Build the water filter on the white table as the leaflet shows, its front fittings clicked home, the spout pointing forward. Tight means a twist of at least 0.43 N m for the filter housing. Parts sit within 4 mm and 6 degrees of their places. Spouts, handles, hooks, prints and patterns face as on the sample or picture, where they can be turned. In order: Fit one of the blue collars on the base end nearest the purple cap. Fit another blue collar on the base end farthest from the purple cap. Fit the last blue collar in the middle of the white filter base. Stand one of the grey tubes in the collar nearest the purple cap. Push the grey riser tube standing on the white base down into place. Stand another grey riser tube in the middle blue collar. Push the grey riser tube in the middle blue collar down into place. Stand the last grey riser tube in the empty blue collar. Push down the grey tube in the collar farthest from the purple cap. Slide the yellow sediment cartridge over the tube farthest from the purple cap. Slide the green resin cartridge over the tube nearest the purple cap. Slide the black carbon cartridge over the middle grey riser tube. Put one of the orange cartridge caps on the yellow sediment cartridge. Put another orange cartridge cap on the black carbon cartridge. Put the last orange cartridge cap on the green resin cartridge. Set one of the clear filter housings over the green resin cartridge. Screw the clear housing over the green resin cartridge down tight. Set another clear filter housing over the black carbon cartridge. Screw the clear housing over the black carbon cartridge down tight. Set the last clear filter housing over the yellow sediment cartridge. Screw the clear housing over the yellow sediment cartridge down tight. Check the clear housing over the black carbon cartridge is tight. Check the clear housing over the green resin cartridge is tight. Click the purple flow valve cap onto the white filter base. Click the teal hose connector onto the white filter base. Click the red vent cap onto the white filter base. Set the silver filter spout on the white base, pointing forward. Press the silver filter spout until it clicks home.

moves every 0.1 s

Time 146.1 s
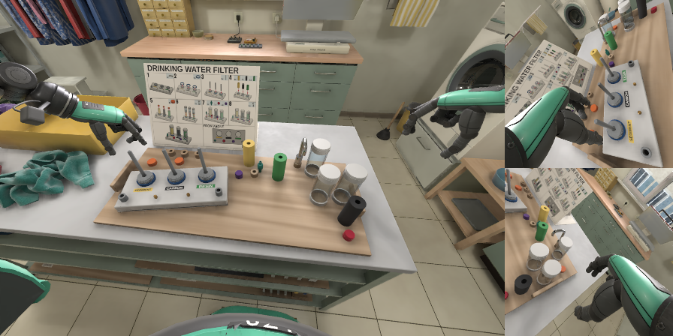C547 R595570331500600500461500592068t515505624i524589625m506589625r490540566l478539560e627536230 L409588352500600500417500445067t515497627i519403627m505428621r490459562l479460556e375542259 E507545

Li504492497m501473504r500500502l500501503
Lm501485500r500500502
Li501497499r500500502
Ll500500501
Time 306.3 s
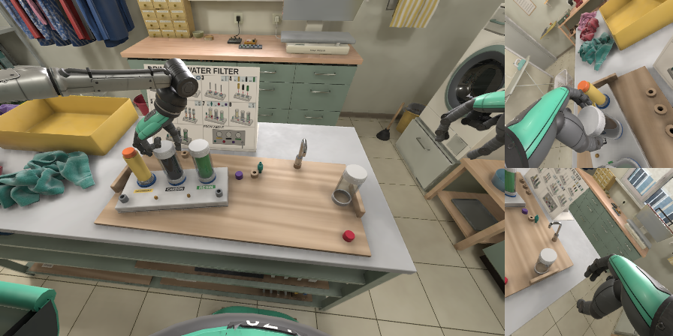C547 R607568326500600500461500592044t515517624i524576625m507576626r490540566l479539560e628533223 L434592354501600500596499528064t515493625i524413626m507414625r490460566l479461560e405525298 E507545

L500498501500485501500
L500500499
Lm500501500
Lt500496500i500504500m500505500
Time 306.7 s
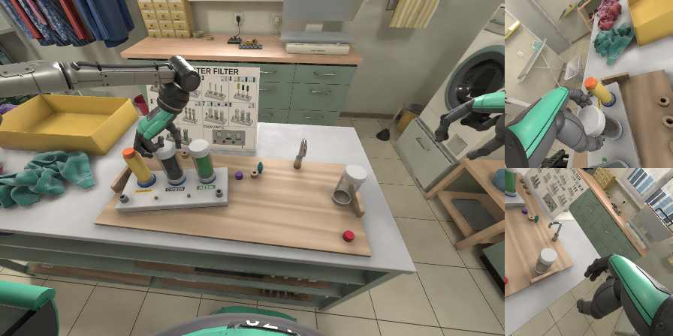C547 R607568326500600500461500592044t515517624i524576625m507576626r490540566l479539560e628533223 L434592354500600500591500541064t515493625i524413626m507414625r490460566l479461560e408525300 E507545

L500500500500500500500
L500500500i500504500m500505500
Lt500496500i500504500m500505500
Lt500496500i500505500m500505500
Lt500501500i500505500m499500500
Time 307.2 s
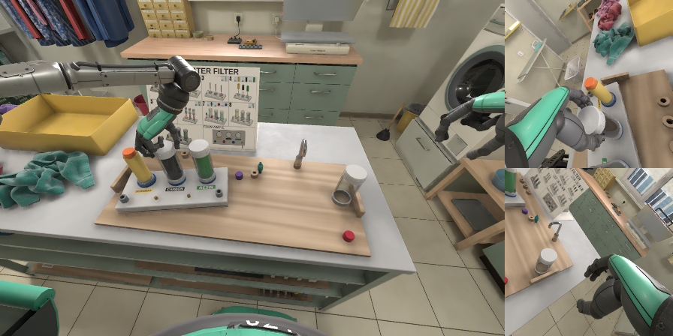C547 R607568326500600500461500592044t515517624i524576625m507576626r490540566l479539560e628533223 L434592354500600500591500541053t515488625i524420626m507420626r490460566l479461560e408525300 E507545

Li500506500
Lt500495499i499502499m500503499
Lt501486499i499506499m500508498r500500497l500500498
Lt501478497i499510498m500512497
Lt501478497i499511499r500500497l501500497
Lt501478496i499513498m500513497r500500497l501500497
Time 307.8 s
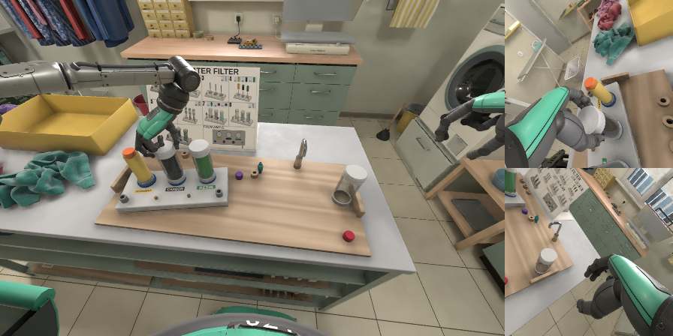C547 R607568326500600500461500592044t515517624i524576625m507576626r490540566l479539560e628533223 L434592354500600500591500541050t515487624i524422625m506421625r490460563l479461557e408525300 E507545

Lr500500497
Lr500500497l500500498
Lt501477496r500500497l500500498
Re500501500 L500499500500516500500t502465491i498518496m499518495l500500498e494493495
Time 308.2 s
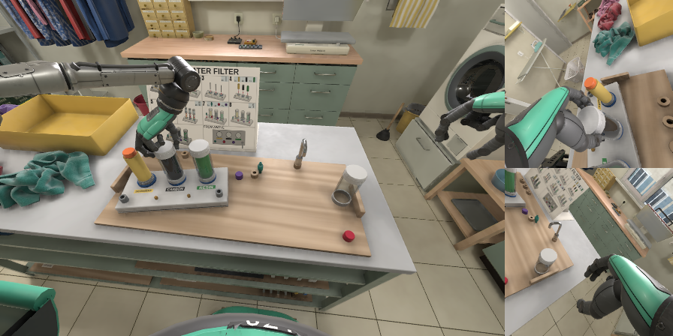C547 R607568326500600500461500592044t515517624i524576625m507576626r490540566l479539560e628533223 L434592354500600500592500538050t516487624i524423625m506421625r490460560l479460554e408525300 E507545

L500499500500537500500t503460489i498521496m499521494r500499497l500499498
L500499499500549499500t503459488i498522495l500499498
L500499499500552499500m500521494e471492476
L500500499501553500500r499499499l500499499
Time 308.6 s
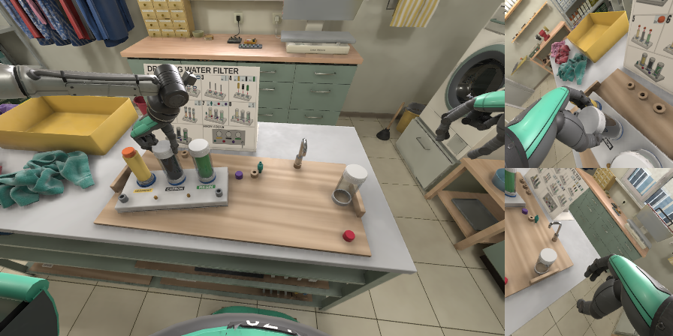C547 R607568326500600500461500592044t515517624i524576625m507576626r490540566l479539560e628533223 L434591354501600500595500467049t516487625i524423625m506422625r490459557l479459552e398521292 E507545

L501500499501553500500
L501500499500553500500
L500500499500553500500i497521495r500498499l500499499e467512460
L501500498500553499500
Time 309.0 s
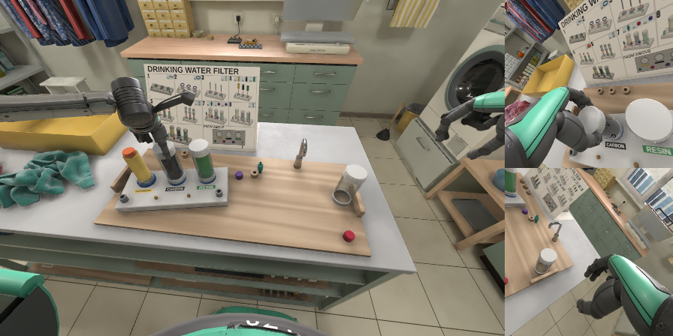C547 R607568326500600500461500592044t515517624i524576625m507576626r490540566l479539560e628533223 L434592354500600500543500410049t516486625i524423625m506422625r490458556l478458551e384525277 E507545

L500499498501553499500
L500499499501550499500
L500499499500546499500
L499499499500540499500
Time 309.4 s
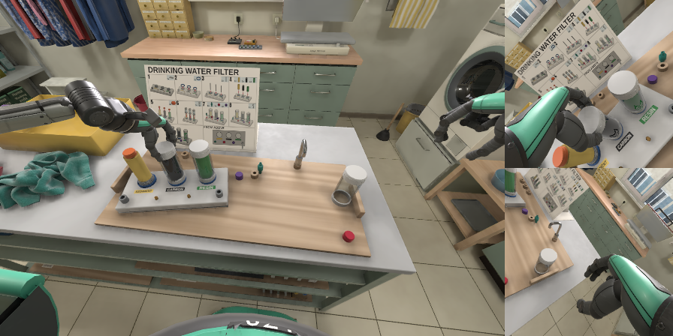C547 R607568326500600500461500592044t515517624i524576625m507576626r490540566l479539560e628533223 L435593354499600500472500404049t516486625i524423625m506422625r490457556l478458551e377530265 E507545

L499500500501530499500
L499500500501522499500t501460488
L499500500500520499500
L499501501499519499500
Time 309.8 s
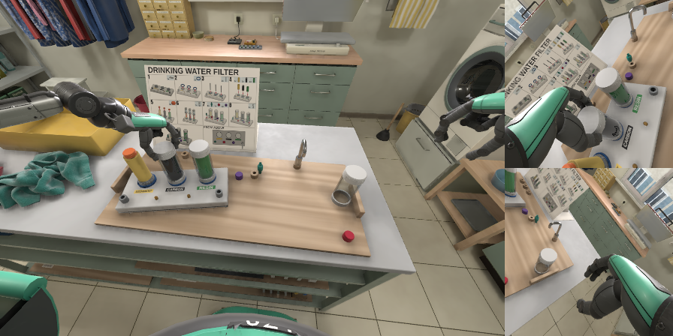C547 R607568326500600500461500592044t515517624i524576625m507576626r490540566l479539560e627533223 L434593354500600501441501419049t516486625i524423625m506422625r490457556l478458551e376531264 E507545

L499501501500519500500
L499501501500519500500
L499502501500519500500
L499502501500518499500
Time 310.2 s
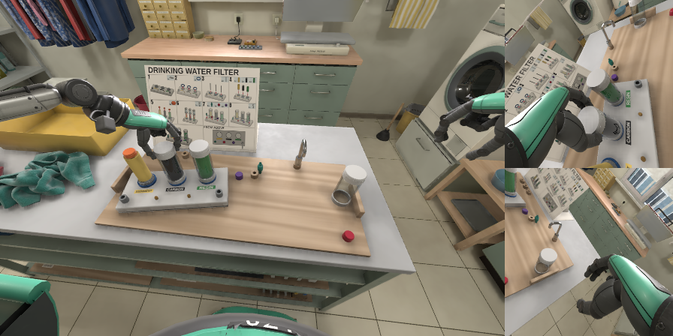C547 R607568326500600500461500592044t515517624i524576625m507576626r490540566l479539560e627533223 L434593354500600501420500439049t516487624i524423625m506422625r490457556l478458551e377531267 E507545

L499501501499518499500
L499501501499519500500
L499502501500519500500
L499502501500519500500
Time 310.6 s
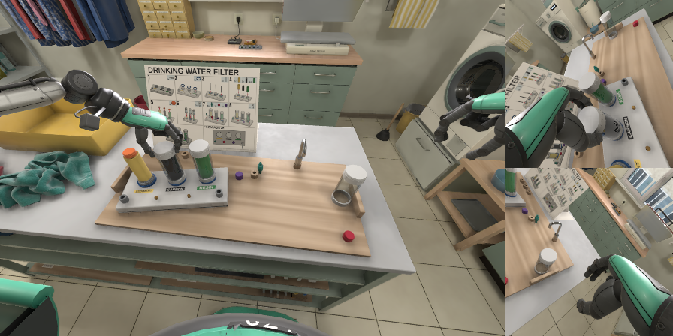C547 R607568326500600500461500592044t515517624i524576625m507576626r490540566l479539560e627533223 L434593354500600501407500464049t517487625i524423625m506422625r490457556l478458551e379531271 E507545

L499501501499519500500t499459487i498521495e508497516
L499502501499520500500
L499502501500520500500
L499502501500518500500t495459487
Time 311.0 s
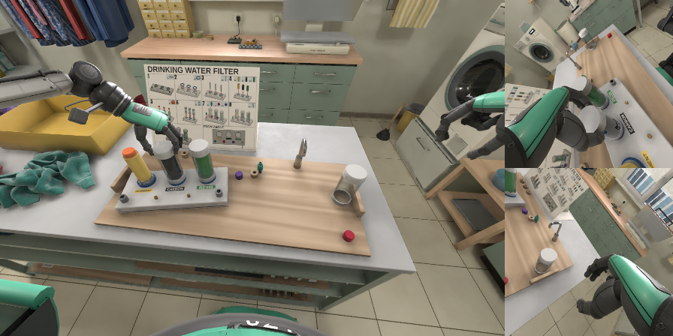C547 R607568326500600500461500592044t515517624i524576625m507576626r490540566l479539560e627533223 L434592354500600501400500491049t522486624i523422625m505423625r490457556l478458551e383530277 E507545

L500500500500496500500
Lt490460488
hold
hold
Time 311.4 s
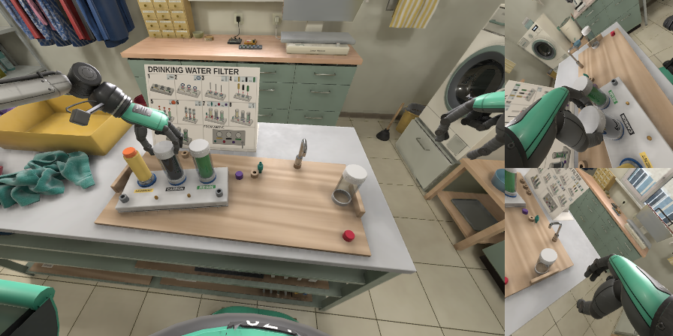C547 R607568326500600500461500592044t515517624i524576625m507576626r490540566l479539560e628533223 L435592354500600501401500483049t518486624i524423625m506422625r490457556l478458551e382530276 E507545

hold
L500501501500505500500
L499501501500508500500t493459487i499521495
L500501501499509500500
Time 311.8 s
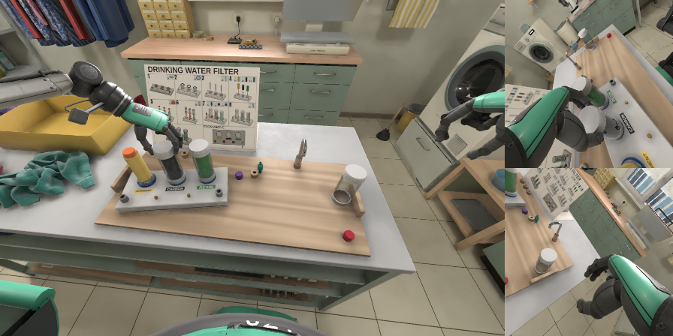C547 R607568326500600500461500592044t515517624i524576625m507576626r490540566l479539560e627533223 L434592354500600501401500489049t519486624i524423625m506423625r490457556l478458551e383530277 E507545

L500502501499509500500
L500502501500507500500
Lt490459487
hold
Lt488459487
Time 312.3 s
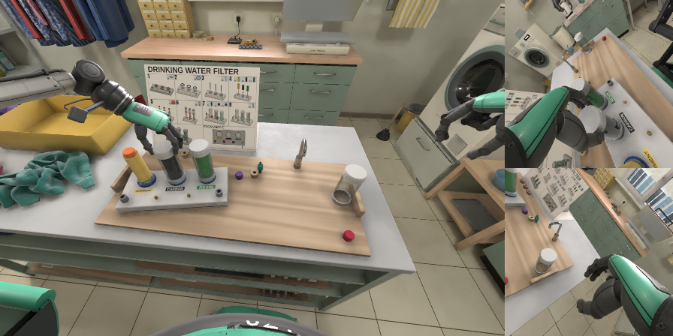C547 R607568326500600500461500592044t515517624i524576625m507576626r490540566l479539560e627533223 L434592354500600501400500495049t520487624i524423625m505423625r490457556l478458551e384530279 E507545

L500500501500500500500
hold
Lt487459487i499521496
hold
Lt488464490i499518497m500517495
Lt494485498i500508499m501507498
Lt500501500i499500500m500499500
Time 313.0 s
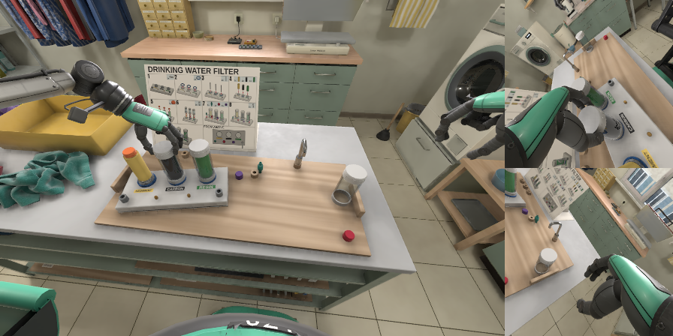C547 R607568326500600500461500592044t515517624i524576625m507576626r490540566l479539560e628533223 L435592354500600501400500493050t520487625i524422626m505423625r490457556l478458551e383530278 E507545

Lt500501500i500499500
Lt499501500i500498500m500498500
Lt498501500i500498500m500498500
Lt497504500i500496500m500495500
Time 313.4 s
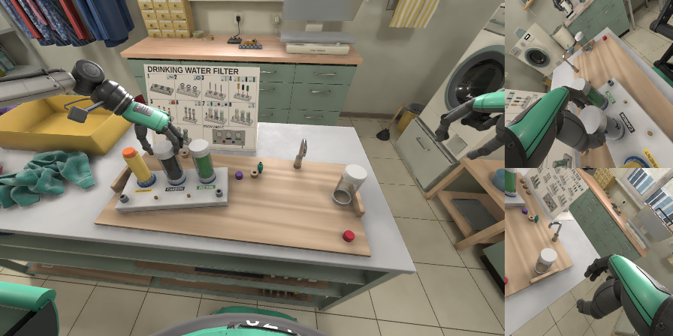C547 R607568326500600500461500592044t515517624i524576625m507576626r490540566l479539560e628533223 L435592354500600501400500494054t522490625i524420626m505421625r490457556l478458551e384530278 E507545

Lt495509499i500491500m500491500r500500503l500501501
Lt495508500i500491500r500501504l501502505
Lt496504500i500495500m501495500r500502507l501502507
L500499499t498499500l501502505
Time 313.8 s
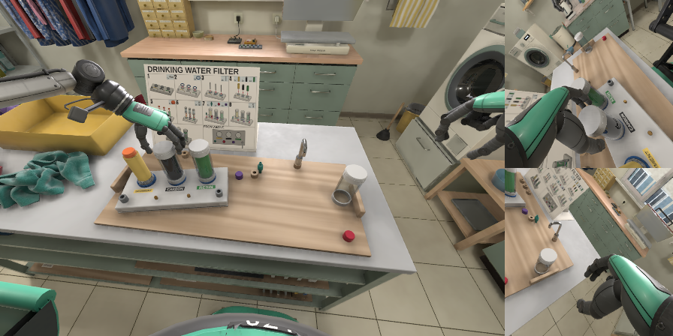C547 R607568326500600500461500592044t515517624i524576625m507576626r490540566l479539560e628533223 L435592354500600501400500495071t516498624i524411626m506412625r490458560l479460555e384530278 E507545

L499488499500502500500r500500503l500500503
L500473500r500500502l500500502
L514472498500499500500r500500502l500500502
L533482495499495500500
